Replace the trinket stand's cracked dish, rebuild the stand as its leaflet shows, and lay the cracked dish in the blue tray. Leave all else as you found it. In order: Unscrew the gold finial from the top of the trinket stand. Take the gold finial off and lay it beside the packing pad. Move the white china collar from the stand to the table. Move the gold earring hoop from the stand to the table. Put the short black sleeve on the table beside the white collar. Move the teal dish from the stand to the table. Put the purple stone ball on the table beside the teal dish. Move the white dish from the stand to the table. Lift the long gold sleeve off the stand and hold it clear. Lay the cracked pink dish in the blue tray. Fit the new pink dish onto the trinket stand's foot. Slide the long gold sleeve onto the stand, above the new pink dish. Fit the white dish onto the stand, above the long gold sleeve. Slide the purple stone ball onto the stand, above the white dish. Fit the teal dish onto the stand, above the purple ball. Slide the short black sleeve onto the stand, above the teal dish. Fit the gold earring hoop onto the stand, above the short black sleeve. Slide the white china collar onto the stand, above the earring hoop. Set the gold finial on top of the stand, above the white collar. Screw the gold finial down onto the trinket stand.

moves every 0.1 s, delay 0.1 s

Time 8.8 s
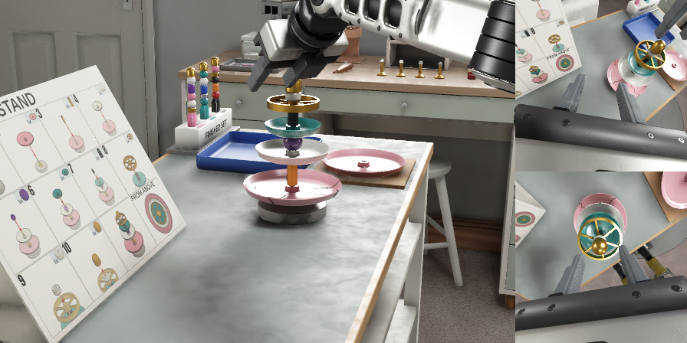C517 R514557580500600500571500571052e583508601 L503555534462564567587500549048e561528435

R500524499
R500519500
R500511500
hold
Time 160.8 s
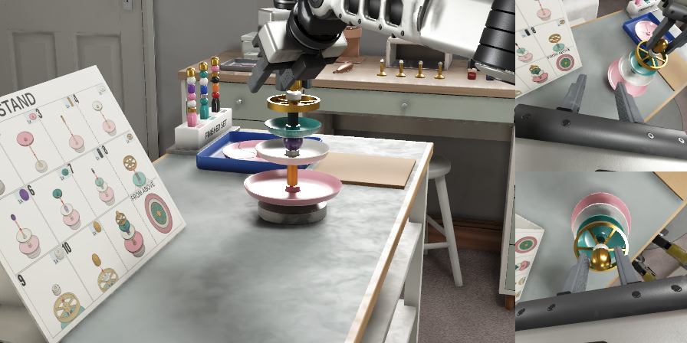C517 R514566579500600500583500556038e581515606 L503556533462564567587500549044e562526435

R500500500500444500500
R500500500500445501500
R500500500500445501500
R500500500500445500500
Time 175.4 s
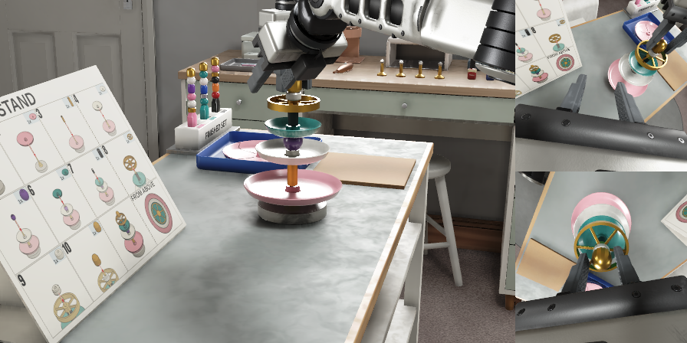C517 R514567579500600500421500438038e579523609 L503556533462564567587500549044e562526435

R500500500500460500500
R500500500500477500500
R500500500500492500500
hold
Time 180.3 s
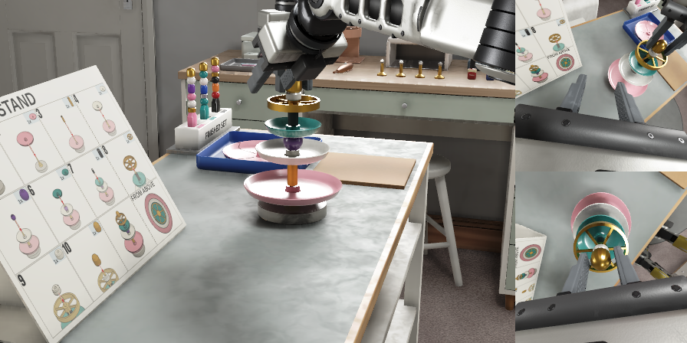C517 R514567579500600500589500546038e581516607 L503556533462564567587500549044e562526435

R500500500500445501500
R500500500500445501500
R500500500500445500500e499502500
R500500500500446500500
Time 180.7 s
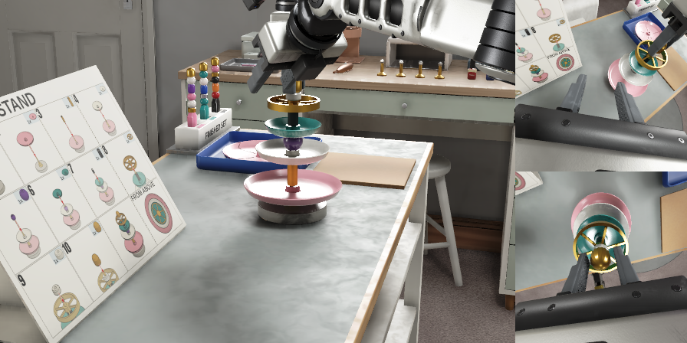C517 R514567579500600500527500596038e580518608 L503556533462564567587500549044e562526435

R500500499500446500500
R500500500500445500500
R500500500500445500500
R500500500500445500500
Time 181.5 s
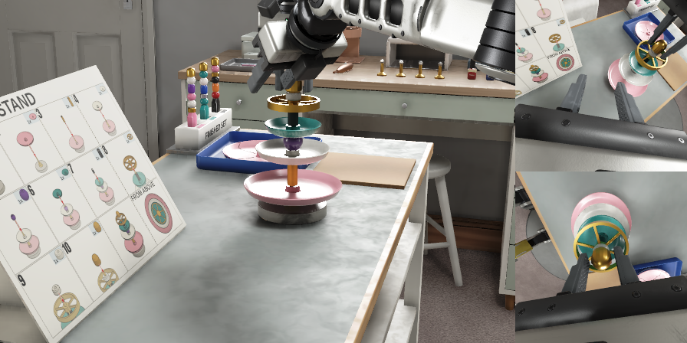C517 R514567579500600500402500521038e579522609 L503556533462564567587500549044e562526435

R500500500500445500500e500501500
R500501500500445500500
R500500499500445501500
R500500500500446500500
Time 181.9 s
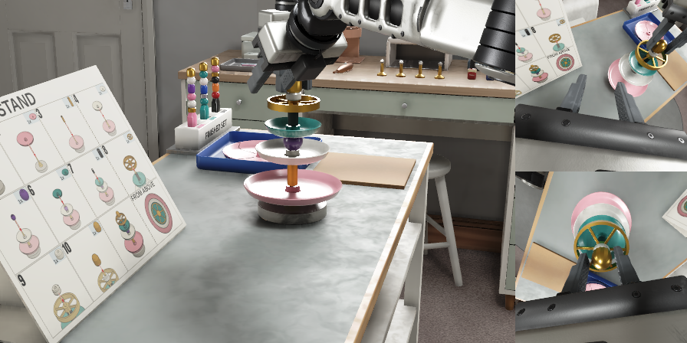C517 R514567579500600500412500452038e579523610 L503556533462564567587500549044e562526435

R500500500500447500500
R500500500500452500500
R500500500500461500500
R500500500500477500500
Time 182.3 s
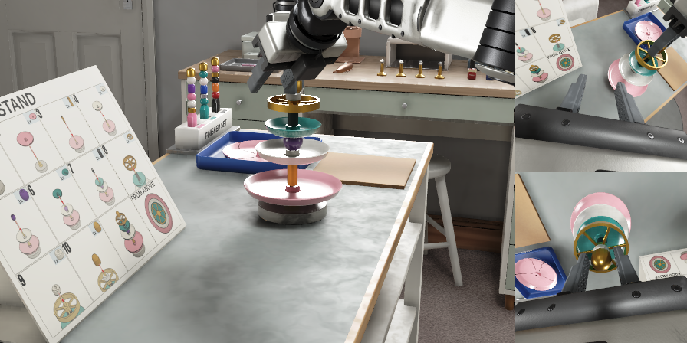C517 R514567579500600500481500402038e578525610 L503556533462564567587500549044e562526435

hold
R500500500
R500500500500500500480
hold
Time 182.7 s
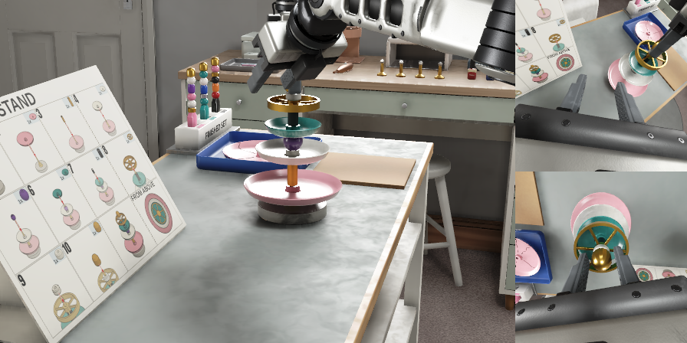C517 R514567579500600500501500400038e578525610 L503556533462564567587500549044e562526435

hold
hold
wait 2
R500500500500520500500
R500500500500540500500
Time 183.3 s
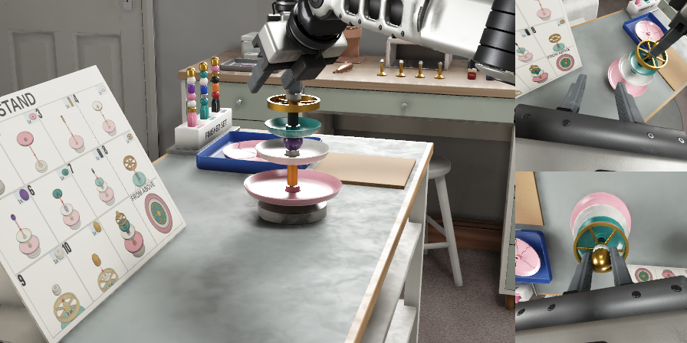C517 R514567579500600500501500400027e578525610 L503556533462564567587500549044e562526435

R500500500500550500500e502494499
R500500501500553500500
R500500501500555500500
R500500501500556500500
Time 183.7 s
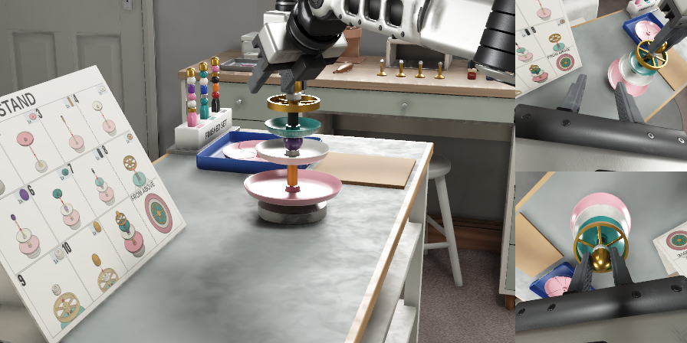C517 R514567579500600500430500428027e579523610 L503556533462564567587500549044e562526435

R500500501500556500500
R500500501500555500500
R500500501500555500500
R501500501500556500500
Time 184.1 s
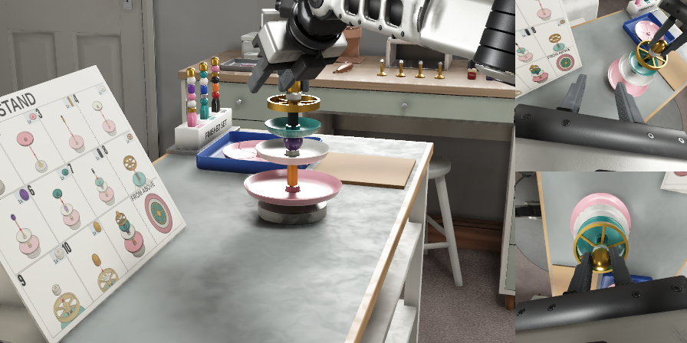C517 R514567579500600500400500503027e579522609 L503556533462564567587500549044e562526435

R501500501500556500500e502493499
R501500501500556500500
R501500501500556500500
R501500501500555500500
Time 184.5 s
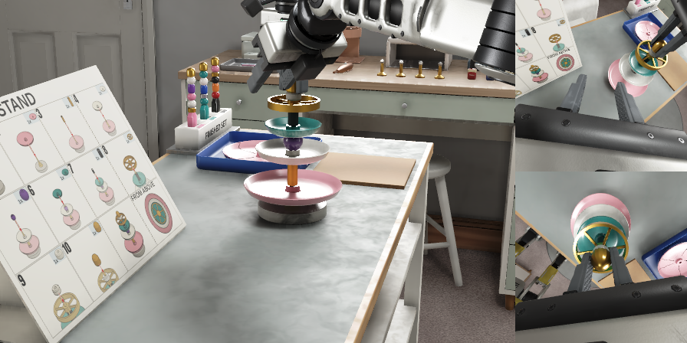C517 R514567579499600500427500569027e580520609 L503556533462564567587500549044e562526435

R501500500500555499500
R501500500500556500500
R501500500499556500500
R501500500499555500500e502493498
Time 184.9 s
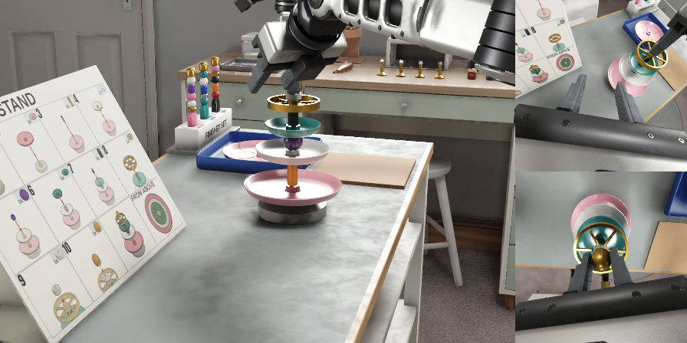C517 R514567579499600500512500599027e580519608 L503556533462564567587500549044e562526435

R501500500500555500500
R501500500500556500500
R501500500499556500500
R501500500499554500500
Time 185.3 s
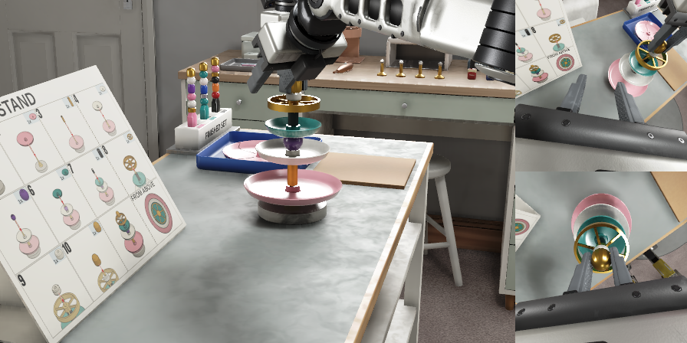C517 R514567579500600500581500559026e581516607 L503556533462564567587500549044e562526435

R501500500500549500500
R501500500500542500500
R500500499500536500500
R500500499500532500500
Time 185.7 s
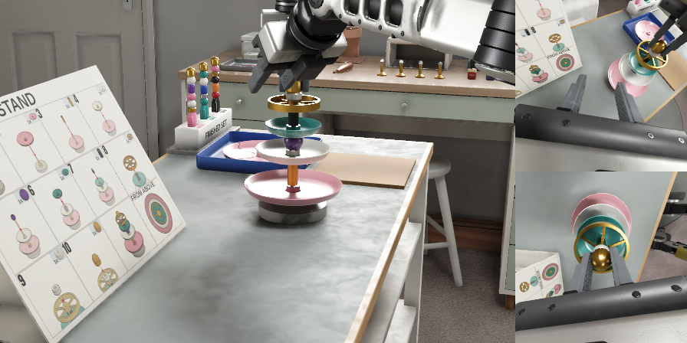C517 R514567579500600500600500495026e581514606 L503556533462564567587500549044e562526435

R500500499500529500500
R500500500500525500500
R500500500499515500500e502496498
hold
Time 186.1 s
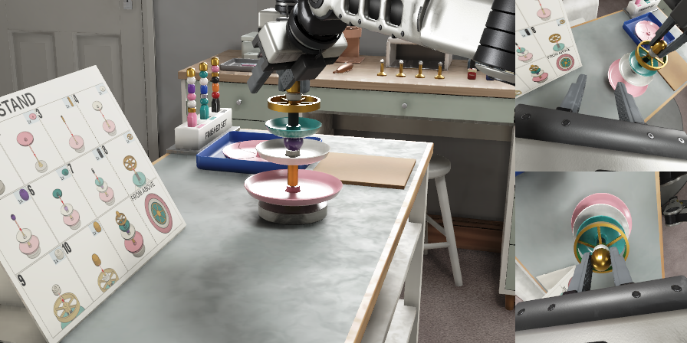C517 R514567579500600500591500458027e581513605 L503556533462564567587500549044e562526435

hold
hold
R500500500500501500540
R500500500500501500540
R500500500500501500535
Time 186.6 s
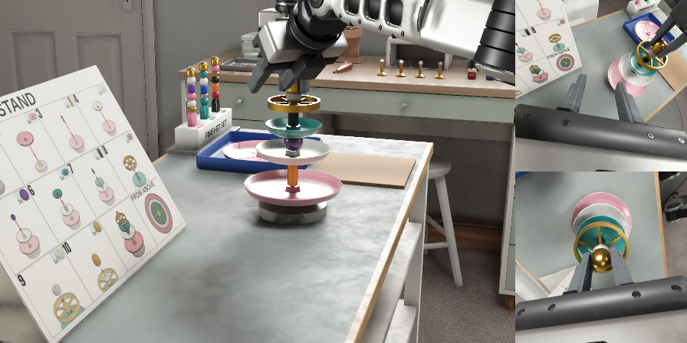C517 R514567579500600500590500457035e582512605 L503556533462564567587500549044e562526435

hold
R500494500
R500484500
R504473500500499500540
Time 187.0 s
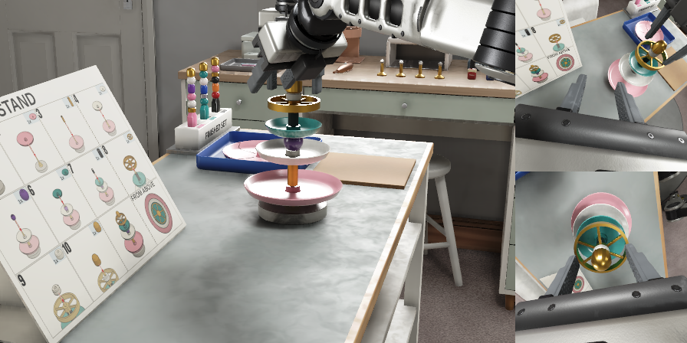C517 R514566579500600500590500456070e582512605 L503556533462564567587500549044e562526435

R510467500500496500500
R520471501500492500500
R532483501500487500500
R541493501500484500500
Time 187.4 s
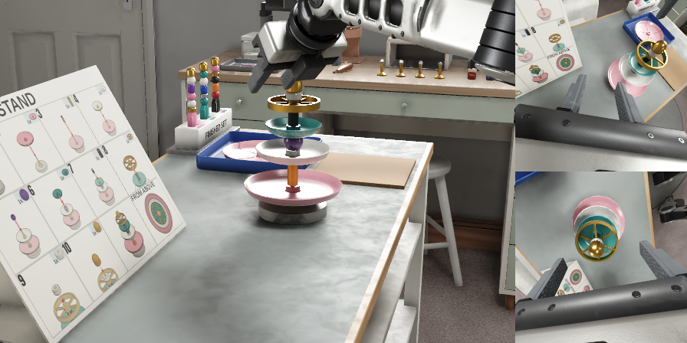C517 R519554579500600500592500461110e586507606 L503556533462564567587500549044e562526435

R543496501500483500500
R542497501500483499500
R538498501500484499500
R531498501500488500500
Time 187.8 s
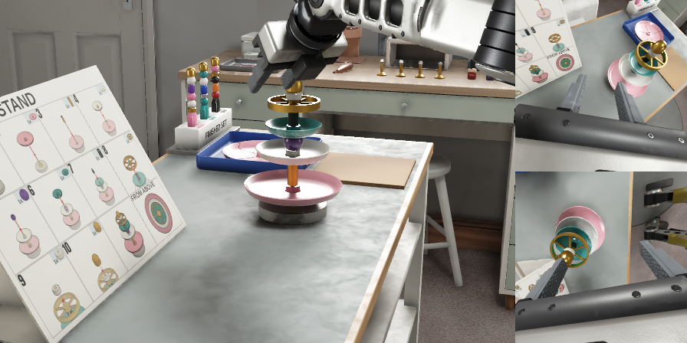C517 R536552580500600500599500485110e598501618 L503556533462564567587500549044e562526435

R521498500500492500500
R512499500500495499500
hold
hold
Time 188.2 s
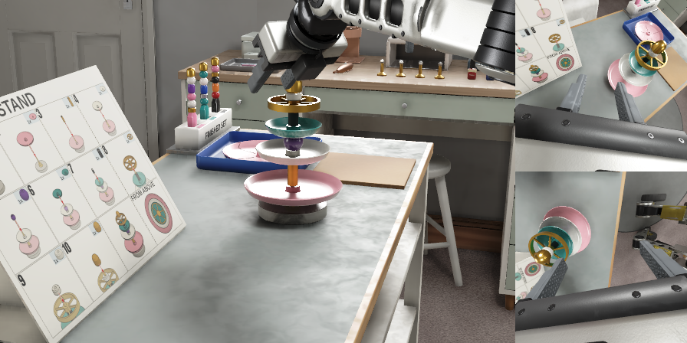C517 R546551580499600500600501499110e604500624 L503556533462564567587500549044e562526435

hold
hold
hold
hold
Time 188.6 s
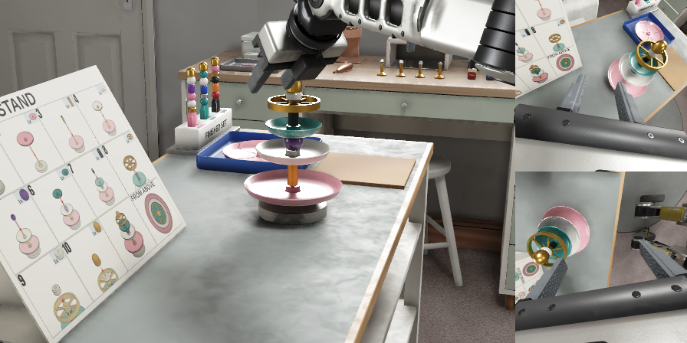C517 R547551580500600500600500499110e604500624 L503556533462564567587500549044e562526435

hold
hold
hold
hold
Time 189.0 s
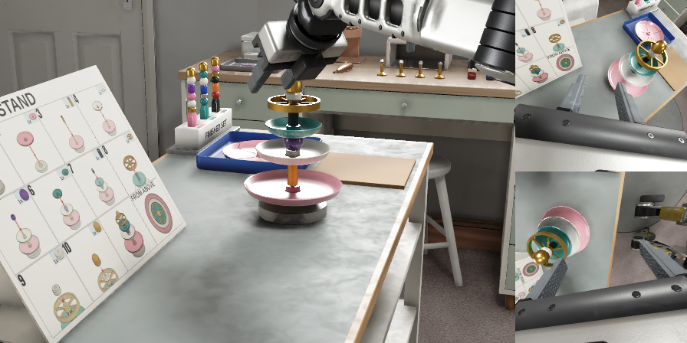C517 R547551580500600500600500499110e604500624 L503556533462564567587500549044e562526435

done
